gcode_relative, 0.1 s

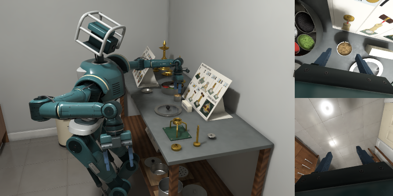R 300 -609 1002, 18 -28 -94, 94 34 7, 76. L 437 473 889, 1 0 -100, 42 -91 1, 76. Base. Camera 545 -1384 1621, -16 90 -40, 98 18 0

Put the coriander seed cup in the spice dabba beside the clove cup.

T2 G91 G1 X-0.7 Y-0.9 Z-3.6
